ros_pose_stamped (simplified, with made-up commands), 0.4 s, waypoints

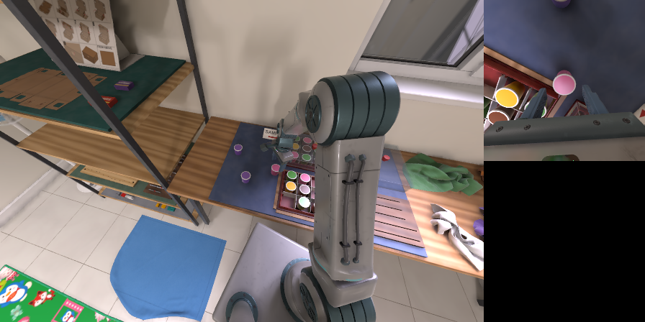R 463 250 94, 1 0 -100, 67 74 0, 62. Base. Camera -12 186 724, 52 29 -81, 48 -88 0
pose: {position: {x: 0.4631, y: 0.2503, z: 0.0936}, orientation: {x: 0.357, y: 0.934, z: 0.000, w: 0.003}}
gripper: {position: 0.0618}
base: {forward: 0.0000, left: 0.0000, turn_left: 0.000}

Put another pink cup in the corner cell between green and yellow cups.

pose: {position: {x: 0.4613, y: 0.2531, z: 0.0634}, orientation: {x: 0.357, y: 0.934, z: 0.001, w: 0.004}}
